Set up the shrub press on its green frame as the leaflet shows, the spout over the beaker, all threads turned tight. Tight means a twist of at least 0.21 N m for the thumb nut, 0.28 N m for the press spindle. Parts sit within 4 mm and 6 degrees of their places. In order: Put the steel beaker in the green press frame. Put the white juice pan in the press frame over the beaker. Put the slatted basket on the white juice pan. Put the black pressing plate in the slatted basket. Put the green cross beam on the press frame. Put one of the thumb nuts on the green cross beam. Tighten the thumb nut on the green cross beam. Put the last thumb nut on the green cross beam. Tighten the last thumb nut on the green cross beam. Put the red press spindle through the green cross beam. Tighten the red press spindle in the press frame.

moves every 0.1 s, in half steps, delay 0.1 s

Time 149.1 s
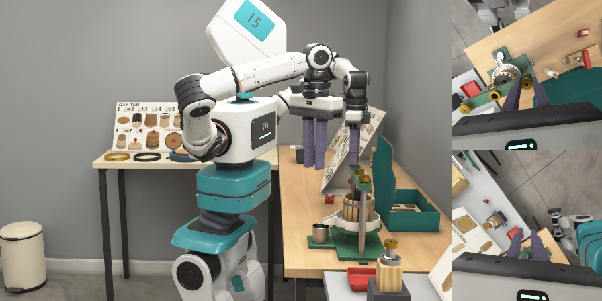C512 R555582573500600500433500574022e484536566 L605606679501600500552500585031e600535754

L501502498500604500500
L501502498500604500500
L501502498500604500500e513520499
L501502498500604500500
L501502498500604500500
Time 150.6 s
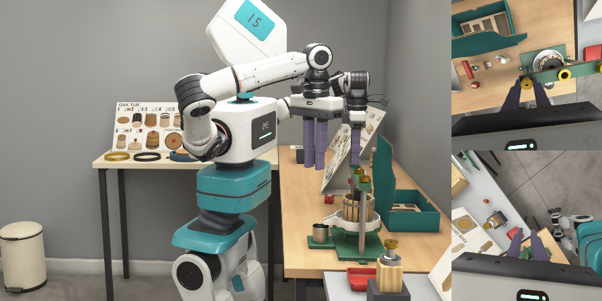C512 R555582573500600500433500574022e484536566 L605606679500600500467500406031e608551753

L498502501500604500500
L498502501500596500500
L499502502500560500500
L499502502500522500500
hold
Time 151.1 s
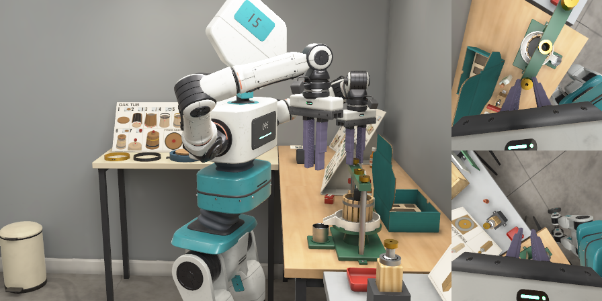C512 R555582573500600500433500574022e484536566 L605606679500600500411500454031e610555752

hold
L499502502502500501510
L499502502502500501509
hold
hold
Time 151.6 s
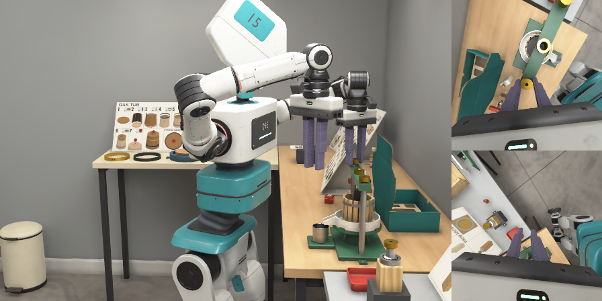C512 R555582573500600500433500574022e484536566 L605607679500600501411500455040e610555752

L500498500500492500500e497490503
L500498500500454500500e495484505
L500500500500414500500
L500500500500396500500
L501498498500394500500
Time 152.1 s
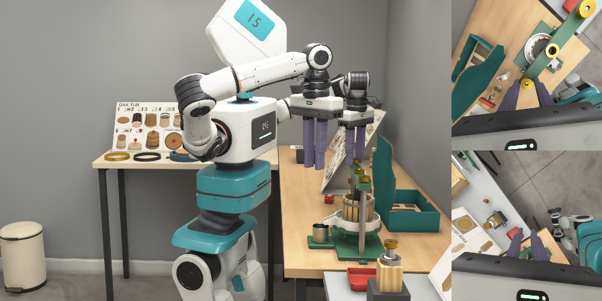C512 R555582573500600500433500574022e484536566 L605606679500600501438500421040e609552753

L500500500500394500500e490478506
L498500499500394500500
L498500499500394500500
L500500500500392500500
L502500501498392499500e490478506
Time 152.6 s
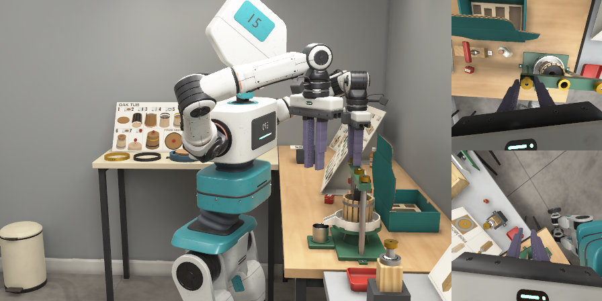C512 R555582573500600500433500574022e484536566 L605606679499600500533501406040e607548754

L500500500498394499500
L498498499500394500500
L500498500500394500500e487478501
L501500498500394500500
L500500500500394500500
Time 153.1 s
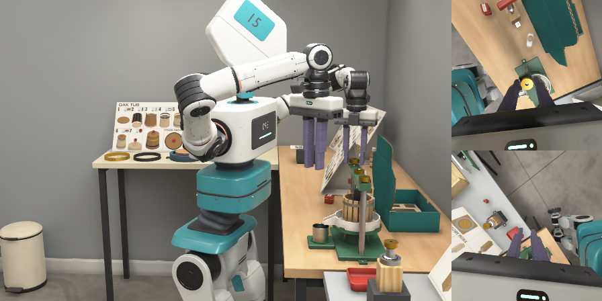C512 R555582573500600500433500574022e484536566 L605606679500600500598500478040e604542754

L500500500500394500500e487476501
L500500500500394500500
L500500500500394500500
L500500500500392500500e484474500
L500498500500392500500
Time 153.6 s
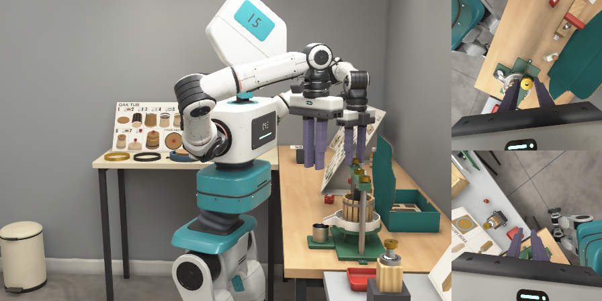C512 R555582573500600500433500574022e484536566 L605606679500600500571500570040e600535754

L500498500500394500500
L500500500501394498500
L500500500501394498500e477468494
L500500500500394500500
L500500500500394500500
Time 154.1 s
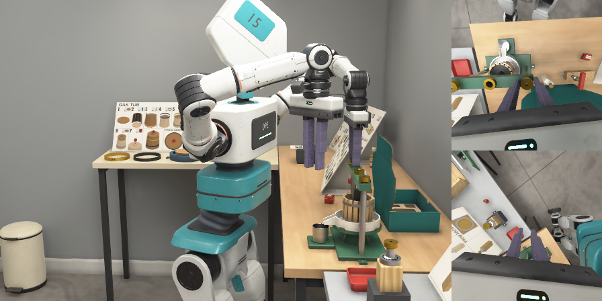C512 R555582573500600500433500574022e484536566 L605606679501600500478500598040e595528753

L500500500500394500500
L500498500500400500500e474470489
L500498500500438500500
L500500500500478500500
hold
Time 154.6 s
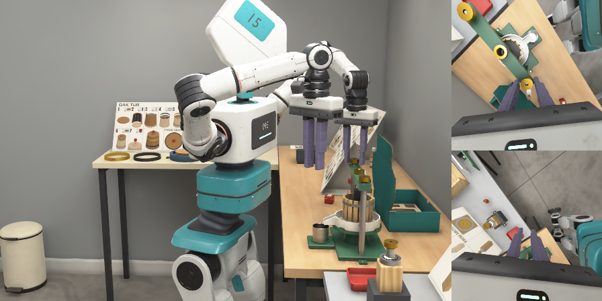C512 R555582573500600500433500574022e484536566 L605606679500600500416500554040e590522751

L502500501500502500460
hold
hold
hold
L500500500500506500500
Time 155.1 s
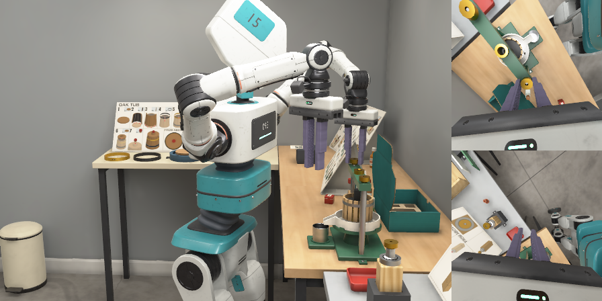C512 R555582573500600500433500574022e484536566 L605606679500600500416500554031e590523751

L500500500500544500500
L500500500500586500500
L500500500500604500500
L500500500500606500500e521526508
L500500500500606500500
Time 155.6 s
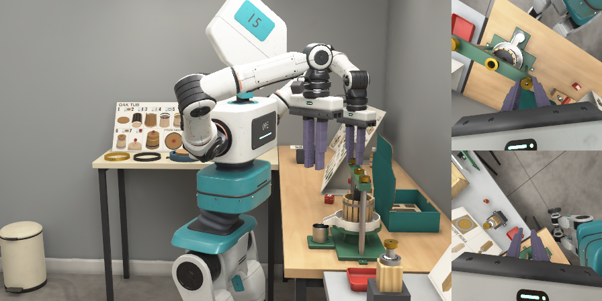C512 R555582573500600500433500574022e484536566 L605606679501600500464500593031e595528753

L498500499500606500500
L498500499500606500500
L498500499499606502500e517524505
L498500499499608502500
L498500499500608500500
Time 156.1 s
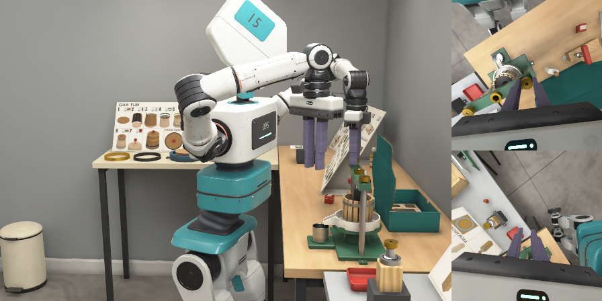C512 R555582573500600500433500574022e484535566 L605606679500600500559500581031e600536754

L500500500500606500500
L500500500500606500500e512522501
L500500500500606500500
L500500500500606500500
L500500500500608500500e510520501
